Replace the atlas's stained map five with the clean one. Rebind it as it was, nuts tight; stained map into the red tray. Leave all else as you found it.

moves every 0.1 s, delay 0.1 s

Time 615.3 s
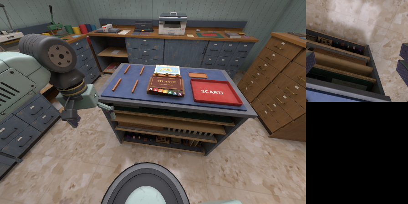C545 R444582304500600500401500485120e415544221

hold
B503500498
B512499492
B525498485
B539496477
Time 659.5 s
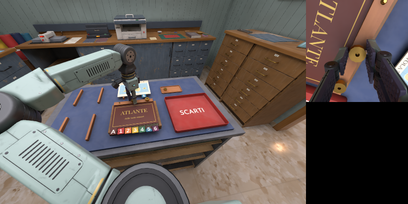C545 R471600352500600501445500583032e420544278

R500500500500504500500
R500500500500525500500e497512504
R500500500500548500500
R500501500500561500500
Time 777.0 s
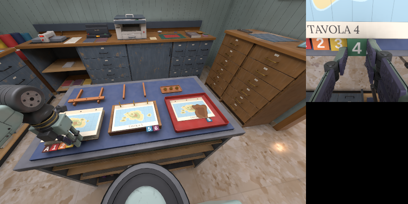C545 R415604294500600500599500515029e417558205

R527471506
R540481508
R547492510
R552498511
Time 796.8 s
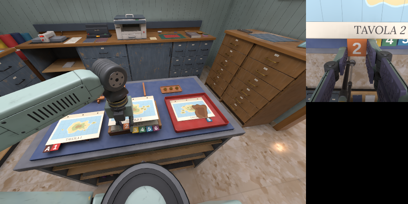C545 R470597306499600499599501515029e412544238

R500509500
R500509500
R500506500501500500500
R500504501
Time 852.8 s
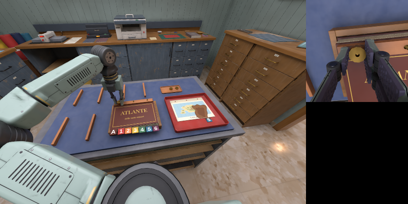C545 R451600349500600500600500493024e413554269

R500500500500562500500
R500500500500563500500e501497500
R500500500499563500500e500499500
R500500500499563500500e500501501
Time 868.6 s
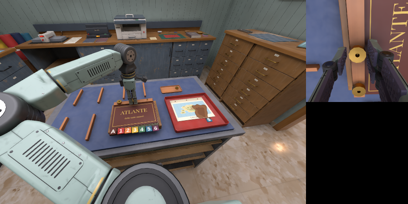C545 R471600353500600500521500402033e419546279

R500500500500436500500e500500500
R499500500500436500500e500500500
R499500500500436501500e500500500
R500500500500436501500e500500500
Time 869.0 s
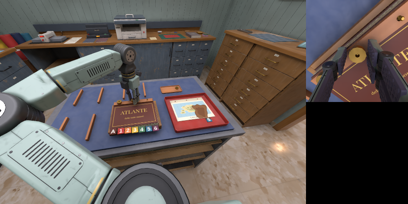C545 R471600353500600500590500456033e419546279

R501500500500436500500e500500500
R500500499500437500500e499501499
R500500499500436500500e499501499
R500500500500436500500e500500500
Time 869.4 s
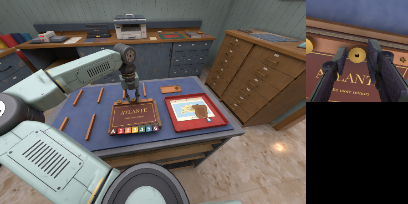C545 R471600353500600500590500543033e419546279

R500500500500436500500e500500500
R500500500500441501482e500501501
R500500500500461500500
R501500500500485500500
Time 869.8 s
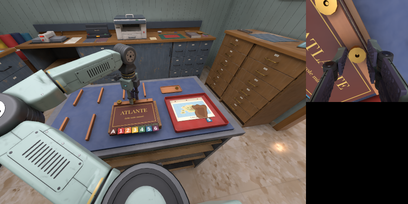C545 R471600353500600500527500596030e419547279

hold
hold
hold
R500499500500504500500
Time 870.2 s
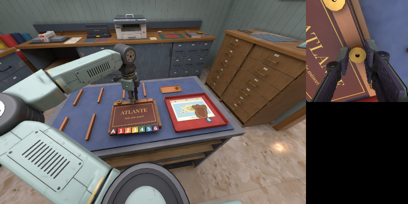C545 R471600353500600500521500598024e419546279

R500499500500525500500
R500499500500548500500
R500499501500561499500
R500499501500563499500
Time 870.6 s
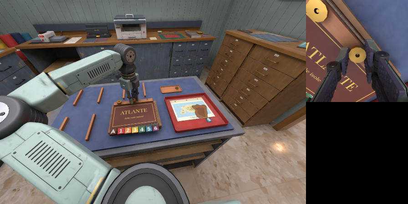C545 R471600352500600500562500579024e418549280

R500499501500563500500
R500499500500564500500e499507502
R500499500500563499500
R500499500500563499500e500498499
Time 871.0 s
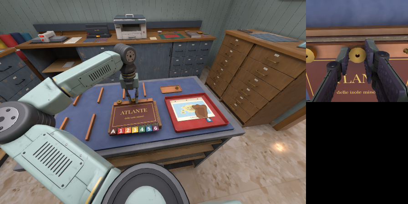C545 R471600353500600500600500502024e417555282

R500500500500565499500e500499500
R500499500500563499500e500501501
R500499500500565500500e500500500
R500499500500563500500
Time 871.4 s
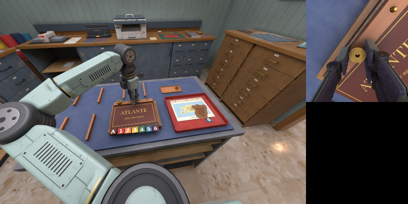C545 R471600353500600500564500423024e417556282

R500499500500564500500e501496499
R500499500500564500500
R500499500500564500500e501499501
R500499500500564500500e500498499
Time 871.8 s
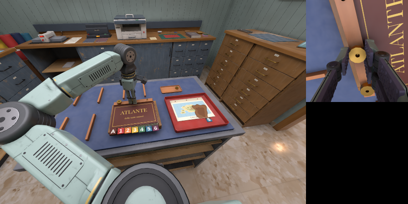C545 R471600353500600500479500402024e417556282

R500499500500564500500e500499500
R500499500499563500500e501497500
R500499500499564500500e500501501
R500499500500564500500e501499501
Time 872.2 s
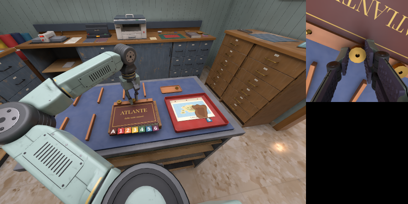C545 R471600353500600500410500456024e417556282

R500499500500564500500e500499500
R500499500500560500500
R500499500500538500500
R500499500500516500500
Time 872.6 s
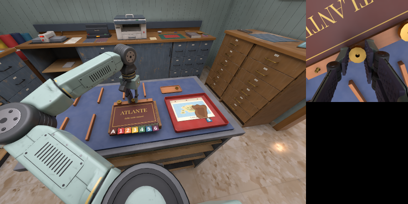C545 R471600353500600500407500538024e417557282

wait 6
R501498500
hold
hold
R500498500500500500510
R500498500500500500509
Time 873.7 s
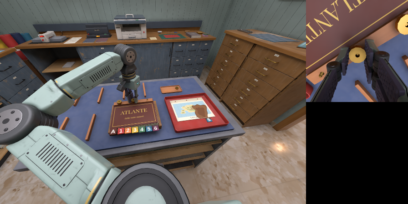C545 R471600353500600500410500544024e417558283

hold
R500499500
hold
hold
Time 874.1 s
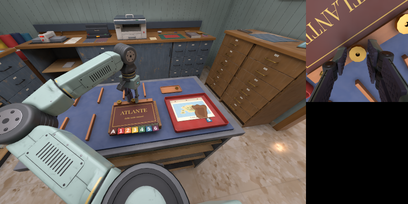C545 R471600353500600500410500544033e417558283

R500500500500486500500
R500500500500462500500
R500500500500444500500e503482494
R500500500500439500500
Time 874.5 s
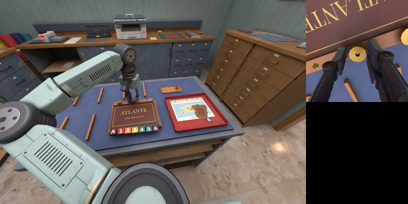C545 R471600353500600500401500512033e417556282

R500500500500436500500
R500500501500436500500
R500500501500437500500e502489496
R499499500501437500500e501494497
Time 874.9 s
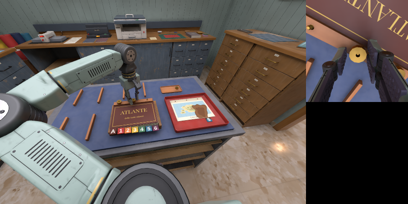C545 R471600353500600500429500430033e419548280

R499500499500437500500e499502499
R500500500500437500500e501497499
R500500501500437500500e500501501
R500500500500436501500e500499500
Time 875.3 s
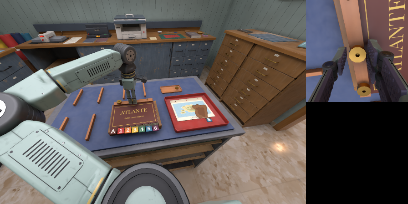C545 R471600353500600500510500400033e419547279

R500500500500436500500e499504501
R500500500500437500500e500498499
R499500500500436500500e499503500
R499500499500436500500e500499499
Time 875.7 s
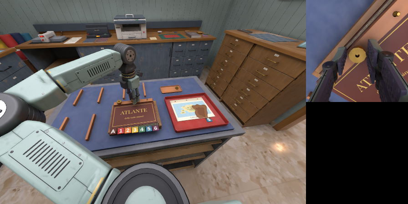C545 R471600353500600500585500447033e419547279

R500500499500437500500e500499499
R500500499500436501500e501496499
R500500500500436500500e499505502
R500500500500436500500e500500500
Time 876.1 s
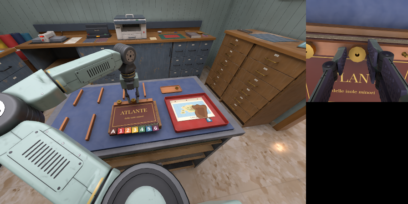C545 R471600353500600500595500532033e419546279

R500500500500436500500e501498500
R500500499500436500500e501497499
R501500500500450500482
R500500500500474500500
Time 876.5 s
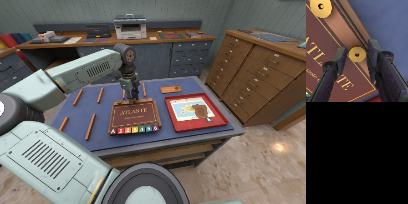C545 R471600353500600500535500594033e419546279

R500500500500492500500
hold
hold
hold
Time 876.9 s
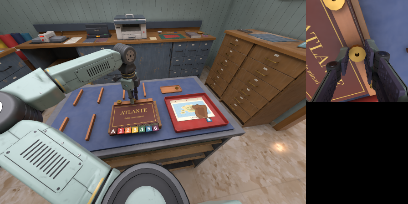C545 R471600353500600500521500598025e420545278

hold
hold
R500500500500513500500
R500500500500537500500
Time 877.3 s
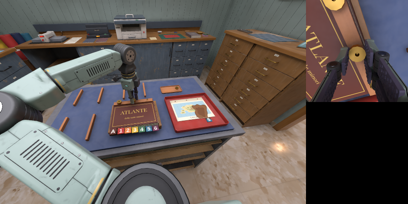C545 R471600353500600500523500597024e420545278

R500500501500556500500
R500500501500562500500e495523508
R500500501500565500500
R500500501500563500500
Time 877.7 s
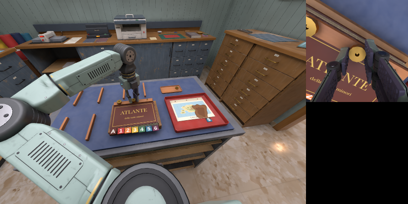C545 R471600353500600500584500554024e418551281

R500500501500563500500e500504502
R500500501500563500500
R500500501500564500500e501495499
R500500501500564500500
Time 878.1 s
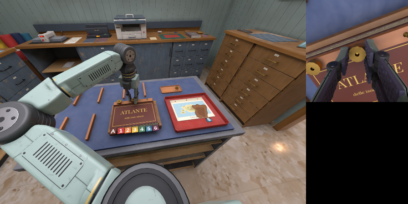C545 R471600353500600500595500468024e417556282

R500500501500563499500e500503502
R501500501500563499500e501498500
R501500501500564499500
R501500501500563500500e501496500
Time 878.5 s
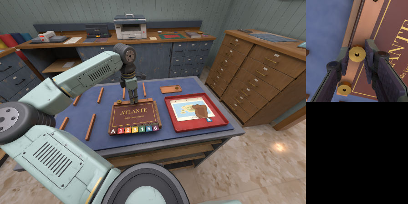C545 R471600353500600500534500406024e417556282

R501500501500563500500e501499502
R501500501500564500500e500499500
R501500500500565500500e501498500
R501500500500564500500
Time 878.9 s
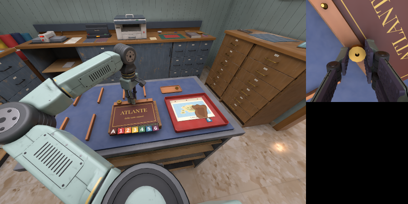C545 R471600353500600500448500414024e417556282

R501500500500564500500e501497500
R501500500500563500500
R501500500500565500500e500507504
R501500500499565500500
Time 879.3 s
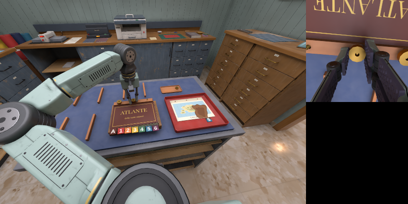C545 R471600353500600500401500487024e417556282

R501500500500550500500
R500500500500526500500
R500500500500508500500
hold
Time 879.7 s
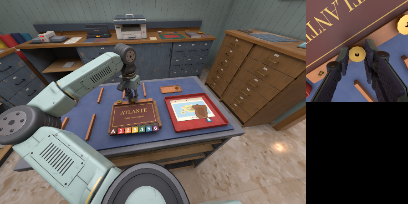C545 R471600353500600500410500543024e417561284

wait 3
R500501500
hold
hold
R500501500500500500510
R500501500500500500509
hold
hold
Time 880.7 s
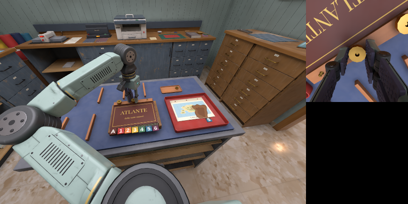C545 R471600353500600500410500543030e417561284

R500500500500488500500
R500500500500466500500
R500500500500448500500
R500499500500441500500
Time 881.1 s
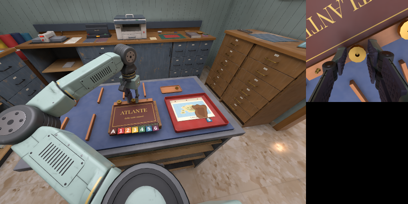C545 R471600353500600500403500525033e417560284

R500499501500441500500
R500500501500442500500e503480493
R500500500500442500500
R500500500500441500500
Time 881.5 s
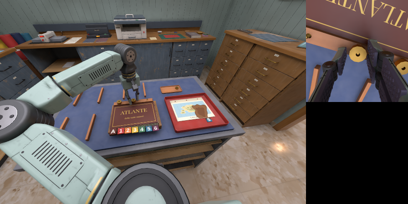C545 R471600353500600500416500445033e418553282

R500500500500441500500
R499500500500441500500e501495497
R499500500500441500500e500499499
R500500500500441500500e498505501
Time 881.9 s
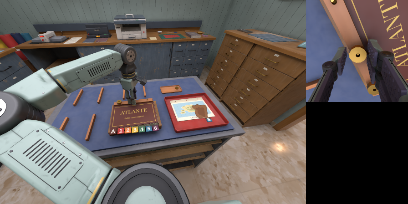C545 R471600353500600500484500401033e419546279

R500500500500442501500
R500500500500440501500e499502500
R500500500500441500500e500500499
R500500500500440500500e499501499
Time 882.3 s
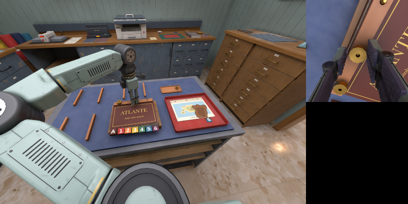C545 R471600353500600500562500422033e419546279

R499500499500441501500e500499499
R500500499500442501500e499501500
R500500500500442500500e499503500
R500500500500440500500e501497499
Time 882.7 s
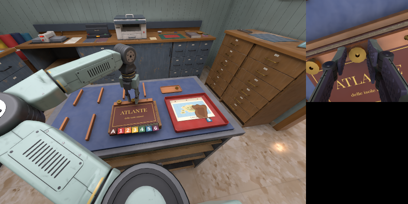C545 R471600353500600500600500493033e419547279

R500500500500440500500e500501500
R500500500500442500500e500498499
R500500500500453500482e499502500
R500500500500474500500
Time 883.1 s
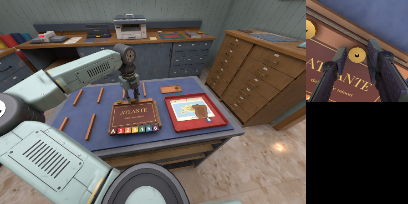C545 R471600353500600500572500569033e419546279

hold
hold
hold
hold
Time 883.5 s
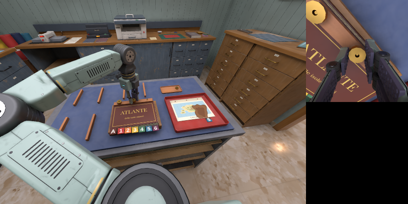C545 R471600353500600500555500584025e419547279

hold
hold
R500500500500513500500
R500500500500535500500
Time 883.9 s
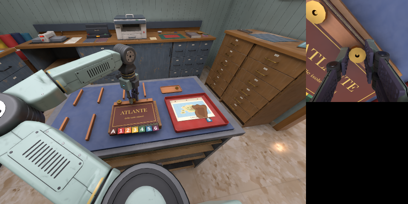C545 R471600353500600500555500584024e419547279

R500500500500552500500
R500500500500559500500
R500500500500560500500
R500500500500558500500
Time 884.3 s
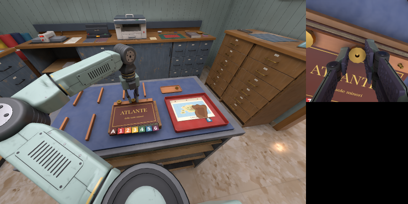C545 R471600353500600500593500536024e418552281

R500500500500559499500e499505501
R500500500500559499500
R500500500500559500500e500501501
R500500500500560500500e501497500
